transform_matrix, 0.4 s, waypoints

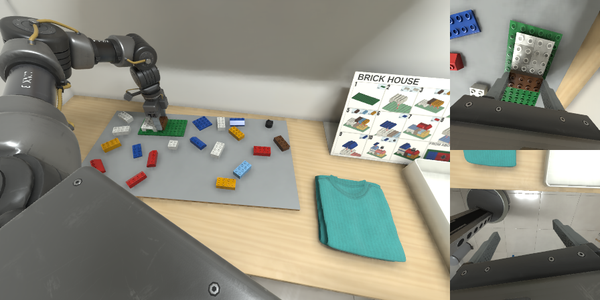R 312 -409 284, 0 0 -100, 61 -79 0, 110. L 486 582 51, 0 0 -100, 88 47 0, 62. Base. Head 32 51. Camera 115 40 605, 53 33 -78, 53 -85 0
right matrix: 0.792 0.611 -0.002 0.312 0.610 -0.792 -0.001 -0.409 -0.002 0.000 -1.000 0.284; gripper: 0.110
left matrix: -0.473 0.881 0.001 0.486 0.881 0.473 -0.001 0.582 -0.002 0.000 -1.000 0.051; gripper: 0.062
base: 0.000 0.000 0.000
head: 0.558 0.891

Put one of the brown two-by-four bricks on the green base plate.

right matrix: 0.790 0.613 -0.001 0.313 0.613 -0.790 0.002 -0.410 0.001 -0.002 -1.000 0.284
left matrix: -0.470 0.883 0.002 0.485 0.883 0.470 -0.003 0.583 -0.003 0.001 -1.000 0.031; gripper: 0.052
base: 0.000 0.000 0.001
